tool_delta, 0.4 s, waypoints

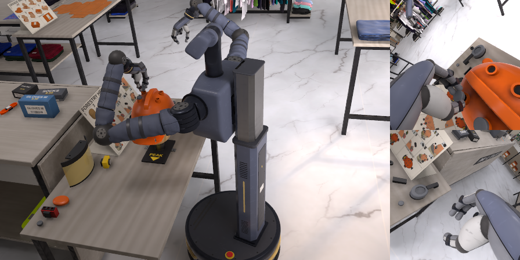R -151 836 2066, 0 100 0, -99 0 -17, 33, tips 15 23 124, 24 70 125, 7 71 125, -10 40 66, -21 40 59. L -314 820 1523, 1 100 6, -44 6 -90, 15, tips 15 -29 124, 23 -59 125, 6 -59 125, -10 -43 56, -22 -42 51. Base. Camera 1163, -5 58 81, 100 9 0

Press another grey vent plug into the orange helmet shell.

R500500500500500500499t500500500r500500500l500500500 L500500508499501500485t500484495i499506498m500510495r500500500l500500500 B500500500
